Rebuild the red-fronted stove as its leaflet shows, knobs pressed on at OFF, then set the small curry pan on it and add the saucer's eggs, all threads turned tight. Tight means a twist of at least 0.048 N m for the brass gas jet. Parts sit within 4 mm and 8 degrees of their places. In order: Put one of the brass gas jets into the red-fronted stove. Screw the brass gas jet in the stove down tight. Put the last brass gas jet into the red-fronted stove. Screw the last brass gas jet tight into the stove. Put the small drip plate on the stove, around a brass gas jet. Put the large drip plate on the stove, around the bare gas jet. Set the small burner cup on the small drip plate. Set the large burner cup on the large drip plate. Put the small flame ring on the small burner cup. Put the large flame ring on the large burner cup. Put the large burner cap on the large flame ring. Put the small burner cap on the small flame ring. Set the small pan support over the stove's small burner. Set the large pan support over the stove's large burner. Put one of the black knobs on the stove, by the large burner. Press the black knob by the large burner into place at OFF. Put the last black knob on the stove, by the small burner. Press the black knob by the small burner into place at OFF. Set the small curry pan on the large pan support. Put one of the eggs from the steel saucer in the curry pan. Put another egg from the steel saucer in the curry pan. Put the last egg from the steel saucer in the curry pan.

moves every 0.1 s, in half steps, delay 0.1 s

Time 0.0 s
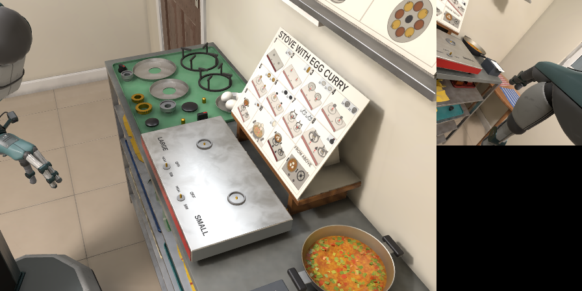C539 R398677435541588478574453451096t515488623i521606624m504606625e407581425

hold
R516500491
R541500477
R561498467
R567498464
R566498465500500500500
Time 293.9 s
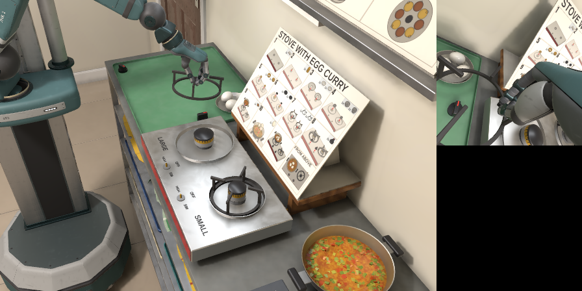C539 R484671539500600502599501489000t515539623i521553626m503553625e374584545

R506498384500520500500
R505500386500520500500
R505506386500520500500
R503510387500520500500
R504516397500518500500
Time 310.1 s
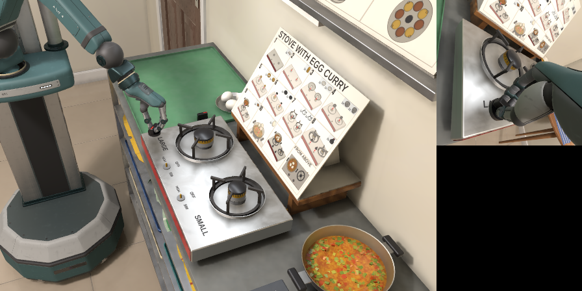C539 R455690504500599484594495466007t515535624i521558626m505558625e362589557

R540492389500512500500
R537492394500510500500
R532492410499508499500
R524494430499506499500
R513496461
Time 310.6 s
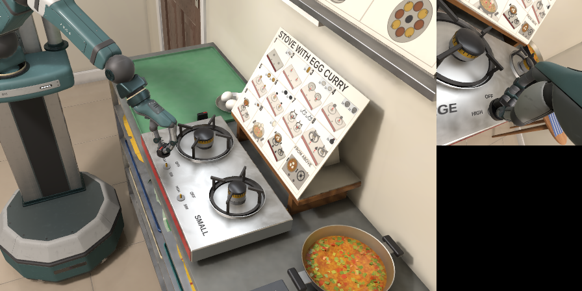C539 R464688479498599484590495458007t515535624i521558626m505558625e371602545

hold
R499498499499500499500
hold
R500502500
R500506500
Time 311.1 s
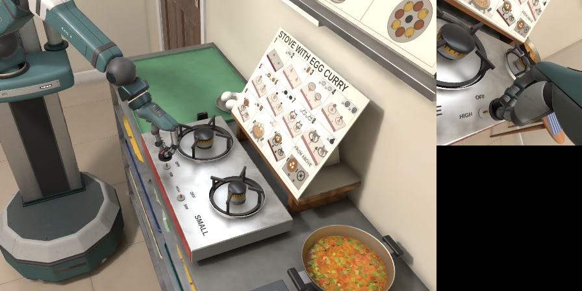C539 R465687476498599484590495457007t515535624i521558626m505558625e373605543

R500510500
R500510500
R501512501501502499500
R500512503
R500512503
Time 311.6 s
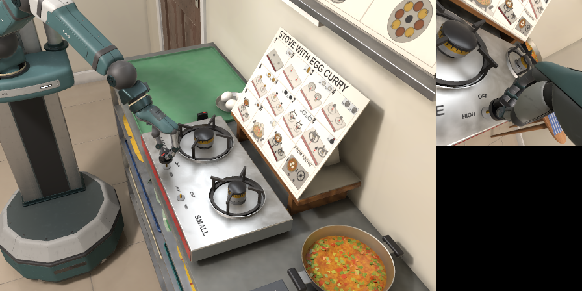C539 R466690476498599484590495456007t515535624i521558626m505558625e373606542

R499512501
R500512500
R500512500
R500512500
R500512500
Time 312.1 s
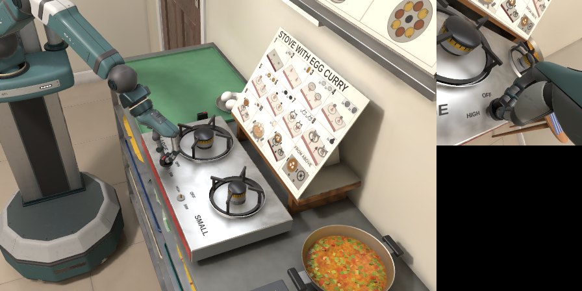C539 R466693476498599485590494456007t515535624i521558626m505558625e374607542

R500512500
R500512500
R500512500
hold
hold
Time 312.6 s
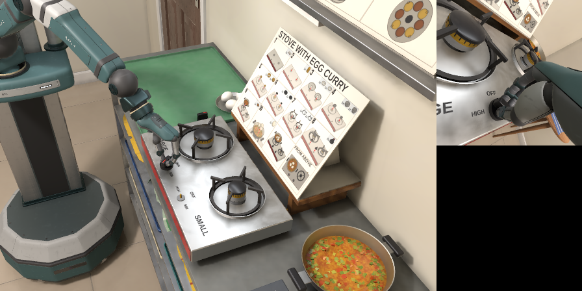C539 R466696476498599485590495456007t516535624i521557626m505557625e375608541

Rt501519493i500488495m500494497
Rt500509497i500494498m500497499
R499500499t500499500i499500500m500501500
Rt500498500i499503500m500502500
Rt500496500i500505500m500504500
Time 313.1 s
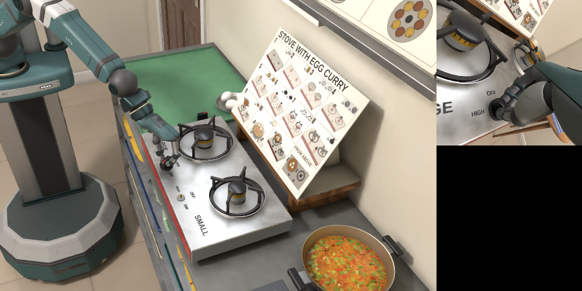C539 R466696476499599485590494456009t515534625i521558626m504558626e375608541

Rt500489500i500513500m500512500
Rt500486500i500514500m500513500
Rt500491500i500509500
Rt500497500
hold
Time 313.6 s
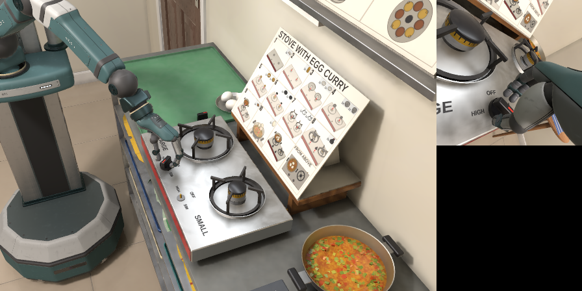C539 R466696476498599484590494456037t515520625i520573626m504572626e375608541

hold
Ri501500500
hold
R499498496504508496500
R496494490510520491500
R495492483516528485500
R495494480518530484500
R497498479516530485500
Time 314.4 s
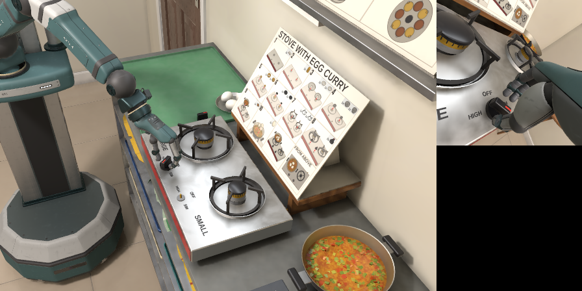C539 R465695475503600491583493445037t515521625i521573626m504573626e374608541

R498500477516530485500
R496502477516530485500
R496502477518530484500
R496502477517530483500
R497500479517530483500
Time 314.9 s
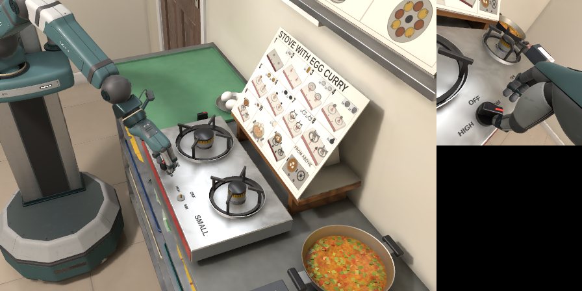C539 R465695470516599504565493424037t515521625i521573626m504573626e373609538

R498502480517528483500
R501502483517528483500
R505502488518526484500
R509502489516524485500
R514502495512516489500
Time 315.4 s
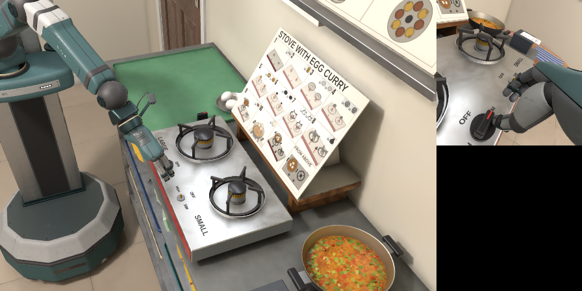C539 R466695466532594512543497410037t515521625i521573626m504573626e373611536

R522502504
R521500508500498497500
hold
hold
R500500500
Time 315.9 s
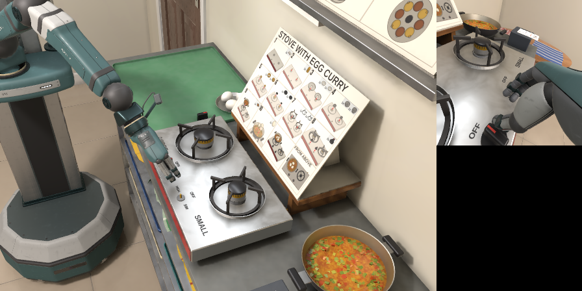C539 R470696466538591515537499407037t515521625i521573626m504573626e375613536

R504500502
R505498506
R501486507
R494476511499498499500t500506500i500494500m500494500
R486474520497498497500
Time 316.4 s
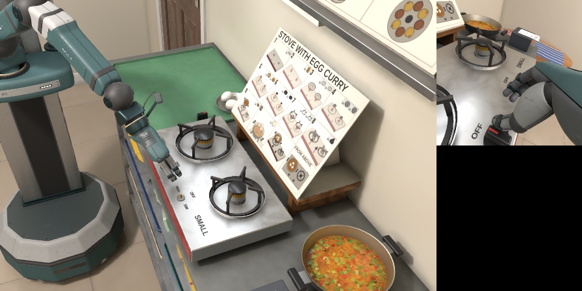C539 R471695467538591515537499407037t515521625i521573626m504573626e375613536

R478484533497498497500t500506500i500493500m500494500
R475496538497498497500i500498500m500498500
R477506537497498497500t500506499i500495499m500498499
R486516526t500503500i500498500m500498500
R492522515499498499500t500506498i499494498m500497499
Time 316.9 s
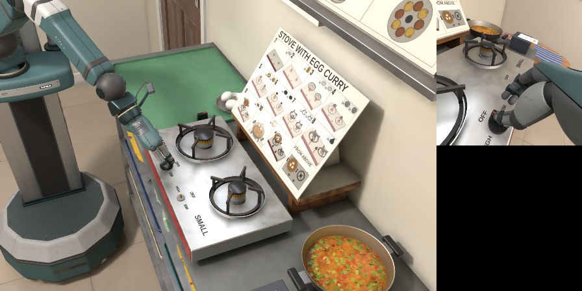C539 R466692474541590513539496408022t516528625i521565626m504566625e371604541

R497520505t500499500i499500500m499500500
R499512501i500501500m500499500
hold
hold
Rt500504500i500496500m500495500
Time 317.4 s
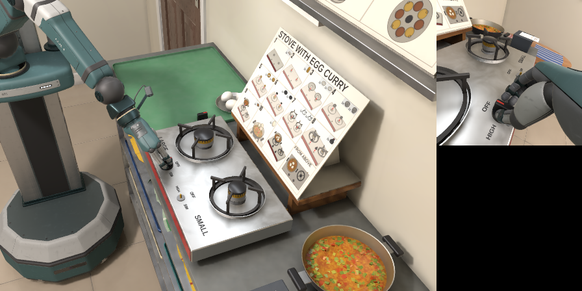C539 R465696476541590513539495408018t515530624i521563625m504564625e371604541

hold
Rt500504500i500496500m500495500
Rt500504500i500495500m500495500
R500500500t500499500i500499500m500499500
Rt500507498i500496499m500498499
Rt501514495i499492496m500496497
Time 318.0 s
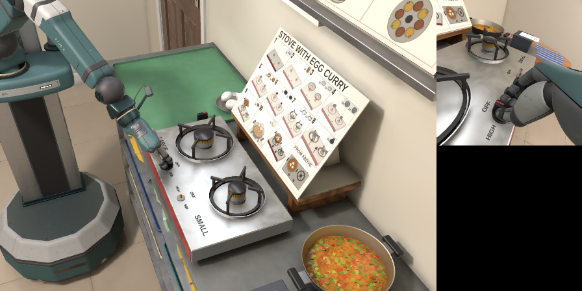C539 R465696476541590513539495408010t516533625i521559626m504558626e371604541

Rt502519493i499489495m500494497
hold
Ri500488496m500494498
hold
hold
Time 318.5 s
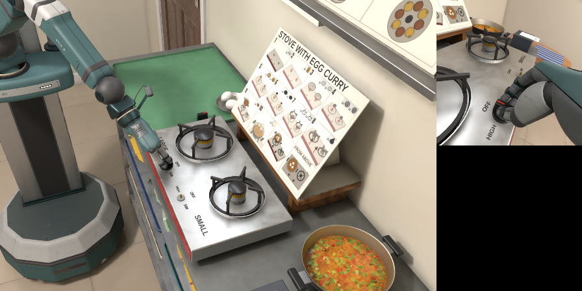C539 R465696476541590513539495408008t516535624i521558625m504558625e371604541

hold
R500504500495498497500
R499510501492498494500
R499514501495498497500
R500518500
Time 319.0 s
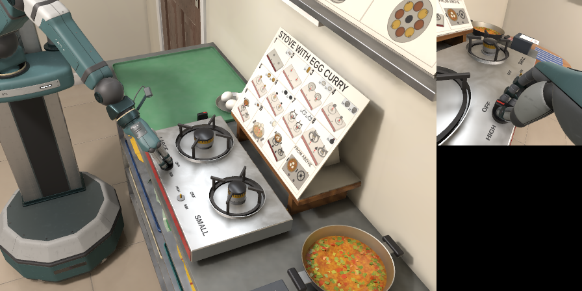C539 R465696476543590510540491409007t516535624i522558625m504557625e371604541

R500522500
R499524501
R499524501
R500524500501500501500
hold
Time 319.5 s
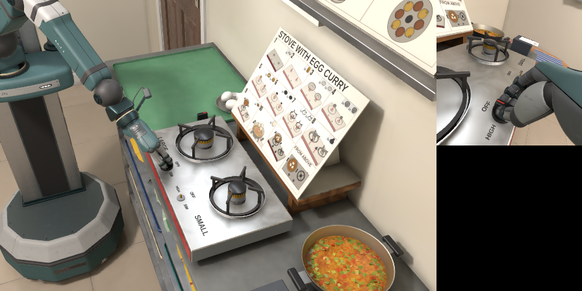C539 R465696476544590509541490409007t517535624i522558625m504557624e371604541

hold
R500518500t500516495i499490496
R500512500t500512496i499492497m500497499
R500506500t500510497i499494497
R499500499t500508498i499495499m500498500
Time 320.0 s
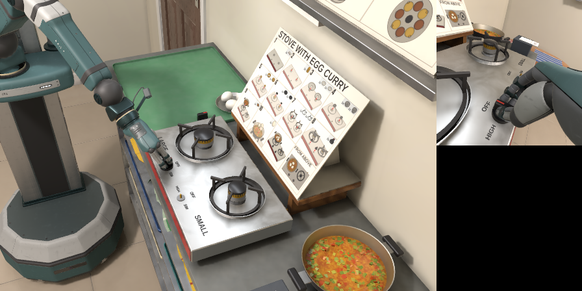C539 R465696476543590509541490409008t516535624i522558625m504557624e371604541

R500494497t500507498
R500490497t500506499i499496499
Rm500498499
Ri500497499
R499494499t500506498
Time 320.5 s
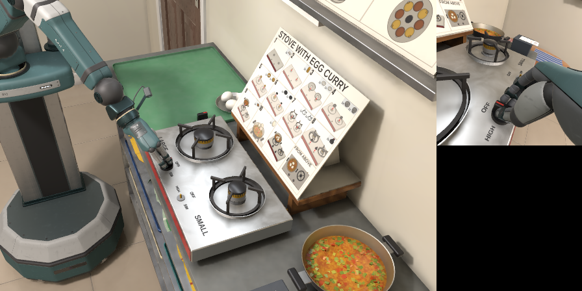C539 R465696476543590510541491409009t516533625i521558625m504557625e370604541

Ri500498499
Rm500499499
Rt501507498
hold
Ri500499500
R500500500
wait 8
Rt501503499i500499500
Rt500499500i500501500m500501500
Rt500498500i500503500m500503500
Rt500496500i500505500m500505500
Rt500495500i500506500m500506500
Rt500498500m500505501
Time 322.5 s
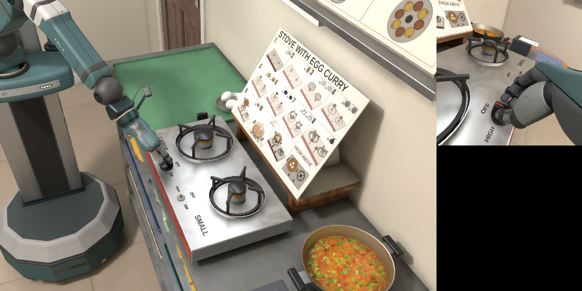C539 R465695475543590510540490409015t515530625i521561625m504560625e370604541

hold
Ri500501500
hold
hold
R500478500
R497456503
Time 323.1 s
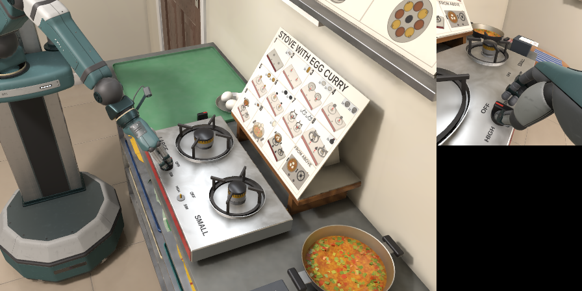C539 R465695476543590510541491409022t515528625i521565625m504565625e370604541

R493452517
R487466536500496500500t500495500i500506500m500506500
R481482568500492503500t500491500i500510500m500510500
R472492595498486504500
R474500612495480507500
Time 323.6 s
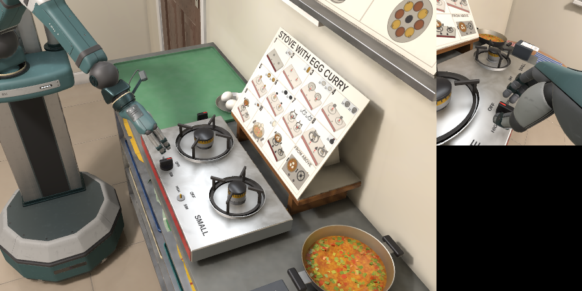C539 R462687485542590511544491411035t515522625i521572625m504572626e366596547

R478508616492474509500
R485512618489470512500
R489514617488466513500
R497512613488466513500
R501514606488464513500
